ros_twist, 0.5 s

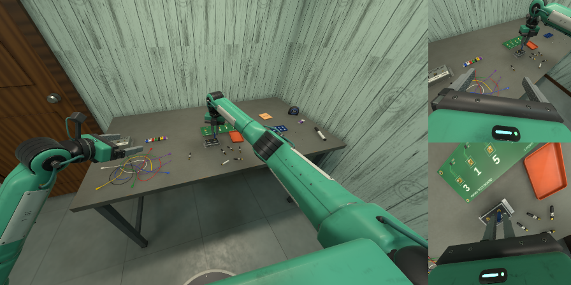R 806 -167 77, 0 0 -100, -40 -92 0, 16. L 594 212 244, 69 -53 -49, -64 -76 -8, 110. Camera 139 -17 591, 74 -16 -66, -21 -98 0

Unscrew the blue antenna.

right_twist: {linear: {x: 0.000, y: -0.001, z: -0.007}, angular: {x: 0.00, y: 0.01, z: -1.47}}
right_gripper: {position: 0.016}
left_twist: {linear: {x: 0.000, y: 0.000, z: 0.000}, angular: {x: 0.00, y: 0.00, z: 0.00}}
left_gripper: {position: 0.110}
